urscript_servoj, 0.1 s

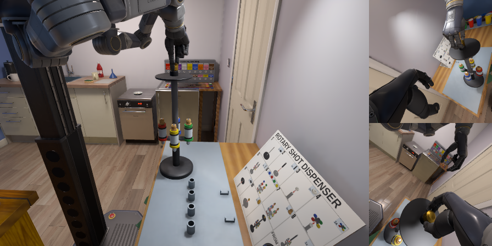R joints 39 103 -73 95 121 -72 -26, 420 -36 475, 0 0 -100, 7 100 0, 24, tips 14 28 124, 24 66 125, 6 68 125, -10 40 59, -21 41 53. L joints 68 96 -48 108 103 -91 13, 409 215 532, 0 0 -100, -82 57 0, 44, tips 15 -17 124, 23 -76 125, 7 -76 125, -10 -40 66, -22 -39 60. Torso joints 786. Base. Camera 485 -735 565, -3 91 -42, 100 3 0
servoj([0.6853, 1.7940, -1.2684, 1.6598, 2.1128, -1.2649, -0.4618]) # right
rq_move(192) # right
set_thumb([0.014, 0.028, 0.124]) # right
set_index([0.024, 0.066, 0.125]) # right
set_middle([0.006, 0.068, 0.125]) # right
set_ring([-0.010, 0.040, 0.059]) # right
set_little([-0.021, 0.041, 0.053]) # right
servoj([1.1820, 1.6820, -0.8340, 1.8906, 1.8029, -1.5842, 0.2240]) # left
rq_move(138) # left
set_thumb([0.015, -0.017, 0.124]) # left
set_index([0.023, -0.076, 0.125]) # left
set_middle([0.007, -0.076, 0.125]) # left
set_ring([-0.010, -0.040, 0.066]) # left
set_little([-0.022, -0.039, 0.060]) # left
set_torso([0.786])
set_base([0.000, 0.000, 0.0000])

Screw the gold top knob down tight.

servoj([0.7260, 1.7954, -1.2104, 1.8193, 1.8358, -1.2119, 0.0912]) # right
rq_move(232) # right
set_thumb([0.016, 0.038, 0.122]) # right
set_index([0.023, 0.060, 0.124]) # right
set_middle([0.006, 0.061, 0.123]) # right
set_ring([-0.010, 0.041, 0.057]) # right
set_little([-0.021, 0.042, 0.051]) # right
servoj([1.1783, 1.6861, -0.8337, 1.8842, 1.8038, -1.5855, 0.2230]) # left
set_little([-0.021, -0.039, 0.060]) # left
set_torso([0.785])
set_base([0.000, 0.000, -0.0002])
